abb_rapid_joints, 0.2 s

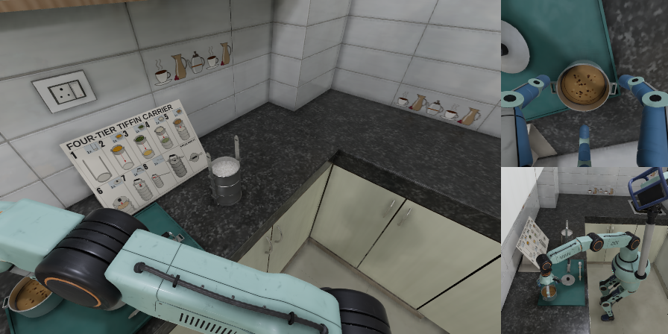R joints -32 58 32 -5 82 -9, 572 363 100, 0 -1 -100, 75 66 -1, 114, tips 0 -65 147, 56 32 147, -57 32 147. Torso joints 260. Base. Camera 31 149 656, 51 -55 -66, -73 -68 0
MoveAbsJ [-32.2,58.4,32.4,-5.1,82.4,-8.8], vmax, fine, tool0;
g_MoveTo 114.1;
Set_thumb [0.0,-65.2,146.7];
Set_index [56.1,32.3,147.1];
Set_middle [-56.7,32.4,146.9];
Set_torso [259.9];
Set_base [0.0,0.0,0.0];

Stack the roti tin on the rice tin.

MoveAbsJ [-32.2,58.3,33.0,-5.0,81.7,-8.8], vmax, fine, tool0;
g_MoveTo 114.2;
Set_thumb [0.0,-65.5,146.8];
Set_index [56.1,32.4,147.0];
Set_middle [-56.8,32.4,146.9];
Set_base [0.0,0.1,0.0];
